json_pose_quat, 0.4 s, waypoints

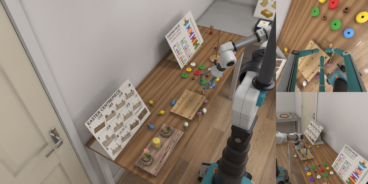R 358 -351 97, 44 7 -89, -89 -9 -45, 25, tips 0 -19 200, 16 9 200, -16 10 200. Base. Camera -103 916 1388, 45 -55 -70, -83 -55 -10
{"arm": {"position": [0.358, -0.351, 0.097], "rotation": [0.180, -0.724, 0.651, -0.143], "gripper": 0.025, "thumb": [0.000, -0.019, 0.200], "index": [0.016, 0.009, 0.200], "middle": [-0.016, 0.010, 0.200]}, "base": [0.000, 0.000, 0.000]}

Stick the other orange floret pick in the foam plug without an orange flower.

{"arm": {"position": [0.355, -0.371, 0.057], "rotation": [0.182, -0.727, 0.642, -0.160], "thumb": [0.000, -0.018, 0.199], "index": [0.017, 0.009, 0.200]}, "base": [0.000, -0.001, -0.001]}
